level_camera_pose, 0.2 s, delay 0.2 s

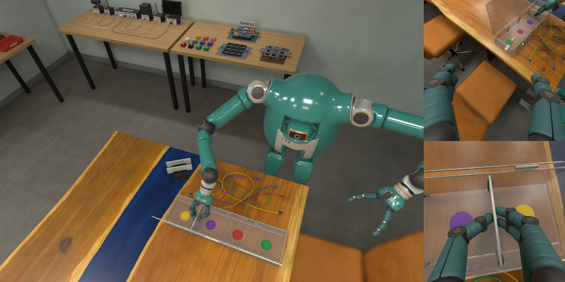R -121 1217 583, -31 83 -46, -89 -9 44, 1, tips 0 -9 145, 12 9 147, -12 10 147. L 542 981 464, -67 70 -23, -31 1 95, 126, tips 0 75 145, 12 -74 147, -12 -74 147. Base. Camera 2017, -3 75 66, 100 4 0
R470804396469583454411491544001t500500500i500500500m500500500 L635745366433570477469501595126t500500500i500500500m500500500 B500500500

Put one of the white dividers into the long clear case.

R470804396469583454411491544022t500489501i500511500m500510500
